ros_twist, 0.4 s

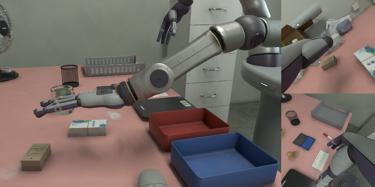R 530 -48 256, 25 40 -88, 27 -91 -33, 106, tips 16 -12 136, 28 115 137, 6 116 138, -18 116 134. L 835 433 65, 45 3 -89, -89 -7 -45, 42, tips 60 -100 74, 33 -159 105, 6 -158 123, -22 -162 105. Camera 714 1030 373, -7 -94 -33, -100 7 1

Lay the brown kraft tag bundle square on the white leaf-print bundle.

right_twist: {linear: {x: 0.000, y: 0.000, z: 0.000}, angular: {x: 0.00, y: 0.00, z: 0.00}}
right_gripper: {position: 0.106}
right_thumb: {thumb_x: 0.000, thumb_y: 0.000, thumb_z: 0.000}
right_index: {index_x: 0.000, index_y: 0.000, index_z: 0.000}
right_middle: {middle_x: 0.000, middle_y: 0.000, middle_z: 0.000}
right_ring: {ring_x: 0.000, ring_y: 0.000, ring_z: 0.000}
left_twist: {linear: {x: 0.032, y: -0.039, z: -0.093}, angular: {x: -0.27, y: -0.14, z: 0.15}}
left_gripper: {position: 0.042}
left_thumb: {thumb_x: 0.000, thumb_y: 0.000, thumb_z: 0.000}
left_index: {index_x: 0.000, index_y: 0.000, index_z: 0.000}
left_middle: {middle_x: 0.000, middle_y: 0.000, middle_z: 0.000}
left_ring: {ring_x: 0.000, ring_y: 0.000, ring_z: 0.000}
